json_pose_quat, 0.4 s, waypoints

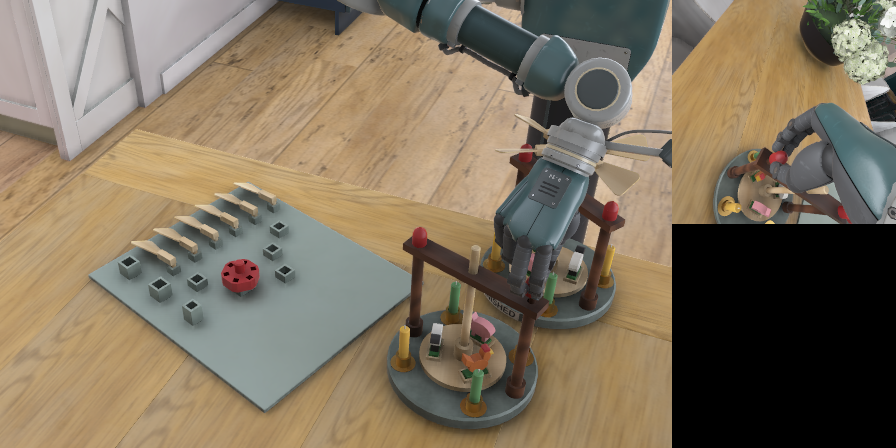R 565 63 214, 0 -3 -100, 97 -24 0, 11, tips 15 33 124, 23 58 125, 7 60 125, -10 42 56, -22 42 51. Base. Camera 1322 143 869, -72 -32 -62, -40 92 0
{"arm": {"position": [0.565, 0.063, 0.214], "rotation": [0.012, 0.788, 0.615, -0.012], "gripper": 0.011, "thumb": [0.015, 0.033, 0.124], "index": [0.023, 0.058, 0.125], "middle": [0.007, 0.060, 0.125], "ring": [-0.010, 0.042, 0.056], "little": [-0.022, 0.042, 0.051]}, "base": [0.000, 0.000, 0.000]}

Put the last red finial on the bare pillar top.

{"arm": {"position": [0.566, 0.063, 0.209], "rotation": [0.014, 0.788, 0.615, -0.013], "gripper": 0.000, "thumb": [0.016, 0.044, 0.121], "index": [0.023, 0.053, 0.124], "middle": [0.006, 0.053, 0.122]}}
